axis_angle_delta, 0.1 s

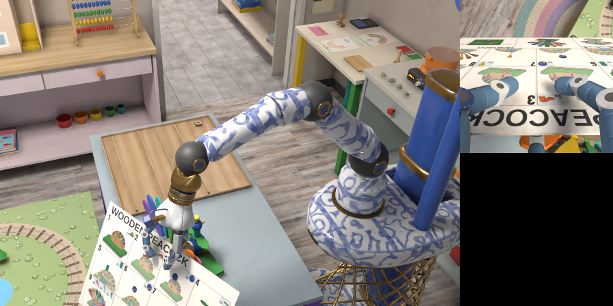R 696 134 237, 36 20 -91, 3 -98 -21, 44, tips 0 -30 147, 26 15 147, -26 15 147. Base. Camera 835 887 1140, -29 -73 -62, -94 35 2

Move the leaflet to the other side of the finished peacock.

position: 0.0 0.0 0.0; rotation: -0.38 -0.86 -0.35 0.1; gripper: 3.4; thumb: 0.0 0.6 0.0; index: -0.4 -0.3 0.0; middle: 0.4 -0.3 0.0
base: 0.0 0.0 0.0
